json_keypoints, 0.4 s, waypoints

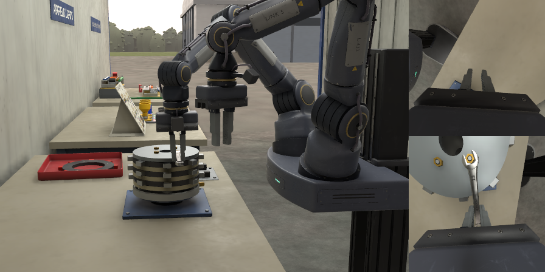R 459 81 998, -4 -1 -100, -100 1 4, 12. L 376 320 1087, 0 0 -100, 86 51 0, 21. Base. Camera 527 1374 1289, -11 -98 -18, -99 11 0
{"right": {"points": [463.7, 82.3, 1118.2, 475.5, 81.2, 997.7, 443.2, 81.5, 998.8]}, "left": {"points": [375.7, 319.5, 1207.3, 393.4, 330.3, 1087.3, 358.1, 309.6, 1087.2]}, "base": [0.0, 0.0, 0.000]}

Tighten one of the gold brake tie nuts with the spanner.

{"right": {"points": [523.9, 58.2, 1119.5, 532.7, 52.7, 999.5, 515.8, 63.8, 999.5]}, "left": {"points": [376.6, 320.1, 1206.8, 394.0, 330.9, 1086.8, 358.7, 310.1, 1086.9]}, "base": [0.1, -0.4, 0.000]}
